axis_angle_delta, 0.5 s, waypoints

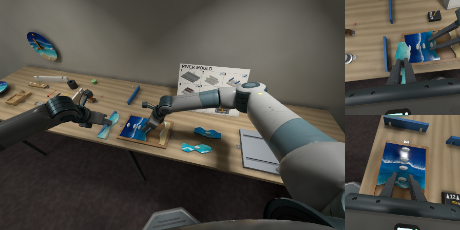R 630 73 37, 21 50 -84, 93 -38 0, 38. L 607 246 148, 45 -18 -88, -37 -93 0, 12. Base. Camera 133 -11 699, 64 -11 -76, -16 -99 0

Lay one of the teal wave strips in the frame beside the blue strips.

right position: -0.9 -1.4 5.0; gripper: 4.2
left position: 0.0 0.0 0.0; gripper: 0.0
base: 0.0 0.0 0.0
